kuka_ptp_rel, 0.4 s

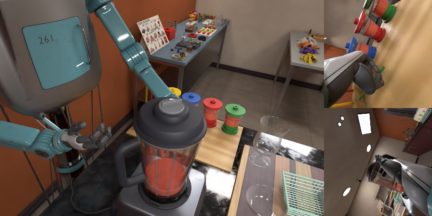R joints -15 13 -24 99 19 39 90, 382 -105 298, 46 73 51, 82 -57 8, 0, tips 65 95 80, 23 80 105, 5 84 111. L joints 34 8 -41 53 -2 -104 104, 417 262 29, -30 3 -95, -11 -99 0, 0, tips 17 -37 106, 19 -56 107, 7 -44 66. Torso joints 569. Base. Camera 731 -441 651, -39 73 -56, 86 51 5

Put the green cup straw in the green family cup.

L: PTP_REL {A1 -0.21, A2 0.49, A3 0.17, A4 1.86, A5 0.02, A6 -1.38, A7 -0.31}
L: GRIP(0.3)
L: SET_middle({middle_x 0.0, middle_y 0.1, middle_z 1.3})
